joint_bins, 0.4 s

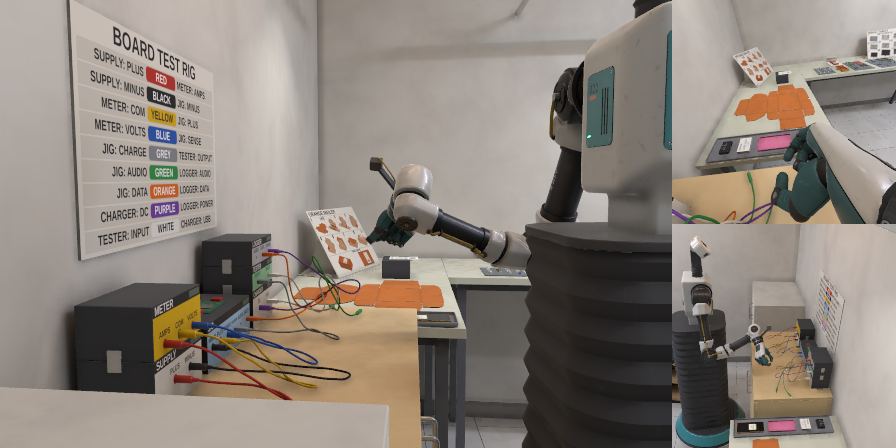R joints -1 25 117 -29 -102 126, 381 -473 1046, 59 -31 -75, -46 -89 0, 7, tips 17 31 106, 18 63 108, 6 43 74, -10 40 66, -21 39 60. Torso joints 449. Base. Camera 438 842 1198, 2 -100 -8, -100 -2 -1

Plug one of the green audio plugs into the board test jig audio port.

122 123 126 123 125 136 19 128 128 128 128 128 128 128 128 128 128 128 128 128 128 128 128 128 128 128
